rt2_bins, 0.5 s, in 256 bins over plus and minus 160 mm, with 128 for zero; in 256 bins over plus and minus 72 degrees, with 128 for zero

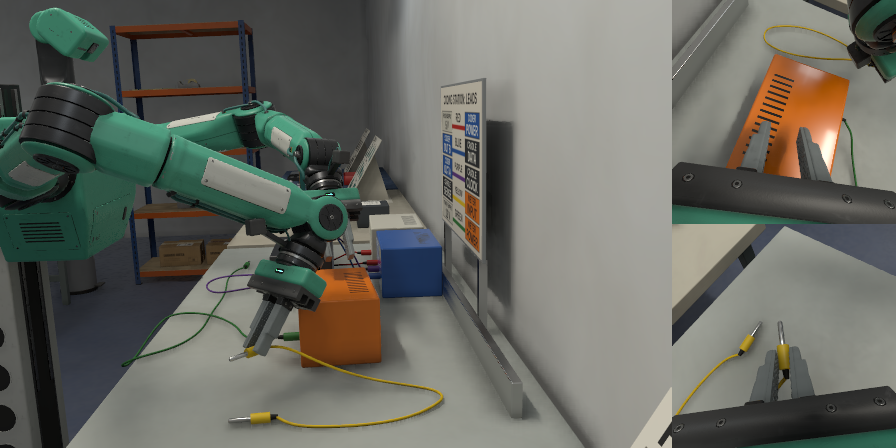R 536 -537 880, -44 -47 -77, -73 69 0, 13. L 653 -304 956, 17 -62 -76, -96 -27 1, 30. Base. Camera 677 -1394 1210, -2 98 -18, 100 2 -4

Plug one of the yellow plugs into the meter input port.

0 122 159 137 128 128 189 255 128 128 128 128 128 128 187 128 128 128
